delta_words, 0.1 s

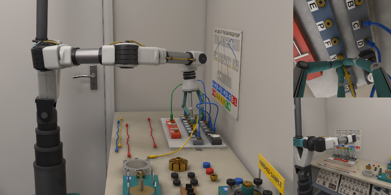R 224 500 1767, 12 99 -11, 69 -16 -70, 0, tips 0 -5 197, 6 2 200, -7 1 200. Base. Camera 583, 0 21 98, 100 0 0

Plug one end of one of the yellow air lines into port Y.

R left 1 down 9 away 2 tipaway 0 open 33t500516493i468483483m532484484 B500500500
